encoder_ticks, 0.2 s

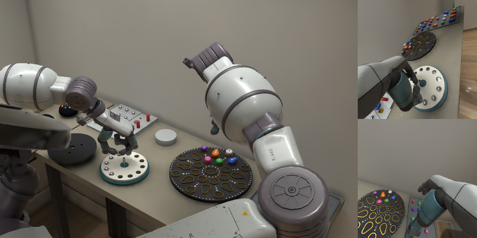R joints 145 28 -88 99 73 -86 72, 791 27 279, 0 0 -100, 100 0 0, 119, tips 21 -14 152, 30 130 154, 6 130 155. L joints -8 94 43 132 80 -56 21, 576 338 61, -6 4 -100, -89 46 7, 1, tips 24 -43 133, 27 -73 135, 9 -55 81. Torso joints 280. Camera 20 -719 962, 51 67 -54, 80 -60 2
3700,2361,1045,3175,2882,1067,2865,119,21,-14,152,30,130,154,6,130,155,1956,3119,2542,3551,2954,1405,2290,1,24,-43,133,27,-73,135,9,-55,81,280

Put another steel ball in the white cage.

3698,2361,1045,3176,2881,1068,2866,119,21,-14,152,30,130,154,6,130,155,1910,3150,2576,3603,2911,1413,2384,0,24,-44,132,27,-70,133,9,-55,82,281
